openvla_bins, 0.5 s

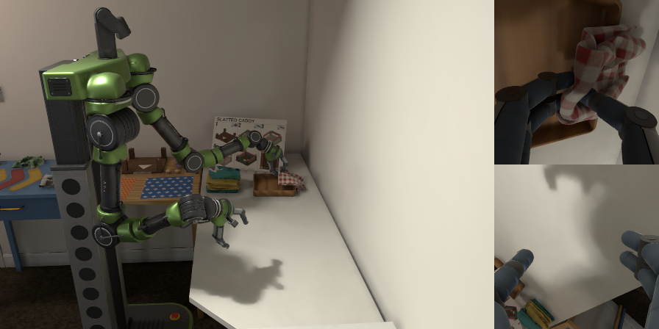R -44 237 1425, 34 67 66, -67 67 -33, 90, tips 0 -54 146, 12 53 147, -12 53 147. L 176 45 2089, 36 86 35, 93 -33 -16, 0, tips 0 5 141, 12 -8 144, -12 -9 144. Base. Camera 914, 0 -92 -38

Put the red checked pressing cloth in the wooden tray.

128 128 128 128 128 128 183 128 128 128 128 128 128 128 128 128 105 137 133 128 128 128 0 128 128 128 128 128 128 128 128 128 128 128 128
